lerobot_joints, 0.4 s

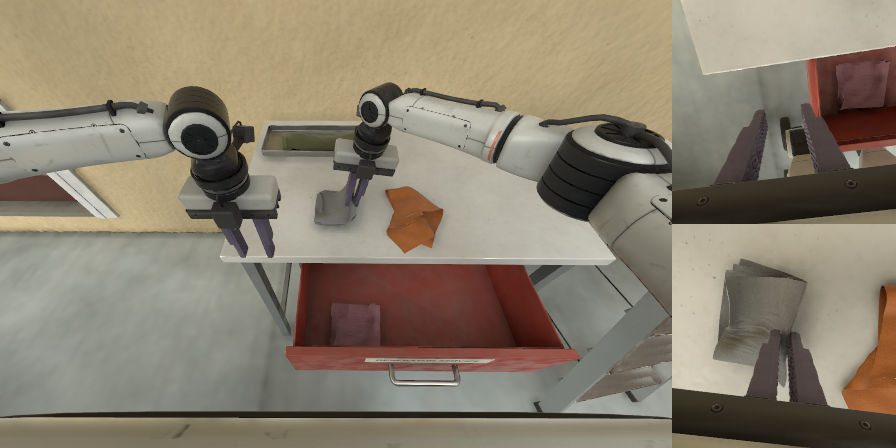R joints 82 10 -92 56 89 -73 46, 596 -40 851, 8 15 -99, 0 -99 -15, 10. L joints 90 41 -93 113 89 -87 71, 409 152 912, 0 0 -100, 0 -100 0, 41. Torso joints 366. Base. Head 0 52. Camera 145 0 1328, 62 0 -79, 0 -100 0
{"right_j1.pos": 82.1, "right_j2.pos": 10.3, "right_j3.pos": -92.5, "right_j4.pos": 55.8, "right_j5.pos": 88.5, "right_j6.pos": -73.3, "right_j7.pos": 45.8, "right_grip.pos": 8, "left_j1.pos": 89.6, "left_j2.pos": 41.2, "left_j3.pos": -93.2, "left_j4.pos": 112.6, "left_j5.pos": 88.7, "left_j6.pos": -86.8, "left_j7.pos": 71.2, "left_grip.pos": 32, "t1.pos": 366.4, "forward.pos": 0.0, "left.pos": 0.0, "turn_left.pos": 0.0, "pan.pos": 0.1, "tilt.pos": 51.9}

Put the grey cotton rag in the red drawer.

{"right_j1.pos": 86.3, "right_j2.pos": 8.6, "right_j3.pos": -93.3, "right_j4.pos": 55.5, "right_j5.pos": 91.0, "right_j6.pos": -77.0, "right_j7.pos": 47.5, "right_grip.pos": 5, "left_j1.pos": 89.5, "left_j2.pos": 41.2, "left_j3.pos": -93.2, "left_j4.pos": 112.6, "left_j5.pos": 88.6, "left_j6.pos": -86.8, "left_j7.pos": 71.2, "left_grip.pos": 32, "t1.pos": 366.8, "forward.pos": -0.1, "left.pos": 0.0, "turn_left.pos": 0.0, "pan.pos": 0.1, "tilt.pos": 52.1}
